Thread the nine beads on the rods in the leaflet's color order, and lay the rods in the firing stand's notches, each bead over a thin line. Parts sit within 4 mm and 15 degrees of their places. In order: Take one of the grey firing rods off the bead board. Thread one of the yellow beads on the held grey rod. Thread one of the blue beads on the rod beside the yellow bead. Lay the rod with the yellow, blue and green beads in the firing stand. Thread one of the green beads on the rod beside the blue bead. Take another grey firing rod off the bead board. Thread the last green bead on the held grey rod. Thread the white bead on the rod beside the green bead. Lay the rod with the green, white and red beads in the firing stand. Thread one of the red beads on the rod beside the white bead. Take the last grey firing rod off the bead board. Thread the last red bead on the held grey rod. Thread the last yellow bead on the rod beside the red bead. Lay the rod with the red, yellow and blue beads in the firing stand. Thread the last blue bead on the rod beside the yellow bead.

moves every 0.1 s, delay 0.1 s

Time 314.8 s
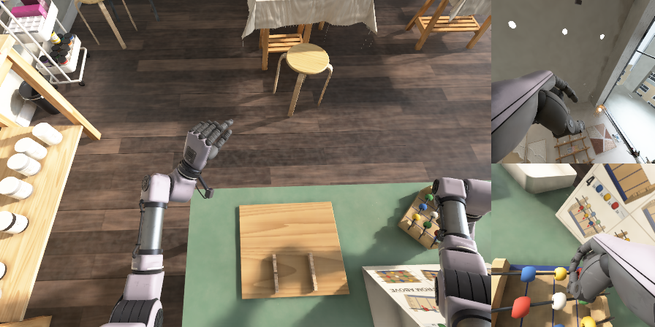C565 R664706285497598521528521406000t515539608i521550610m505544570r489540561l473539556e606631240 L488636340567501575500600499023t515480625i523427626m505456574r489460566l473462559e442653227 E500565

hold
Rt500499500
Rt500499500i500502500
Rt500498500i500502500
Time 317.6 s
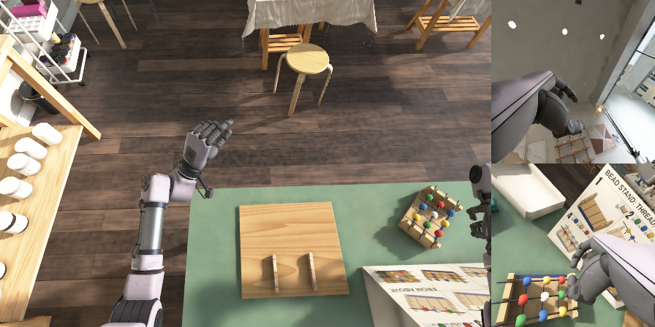C565 R665676285497598521528521406005t516532609i522560610m505544574r489540566l473538560e619625227 L488636340567501575500600499023t515480625i523427626m505456574r489460566l473462559e442653227 E500565

hold
hold
hold
hold
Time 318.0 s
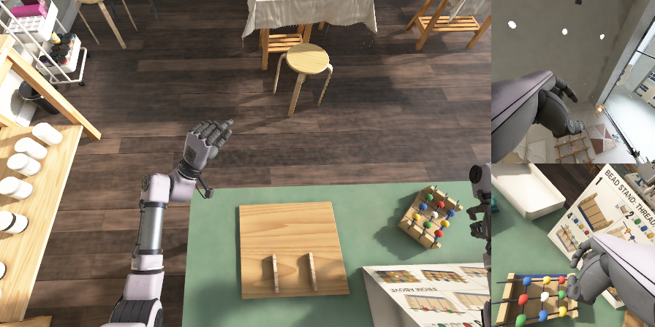C565 R665676285497598521528521406005t516532609i522560610m505544574r489540566l473538560e619625227 L488636340567501575500600499023t515480625i523427626m505456574r489460566l473462559e442653227 E500565

done
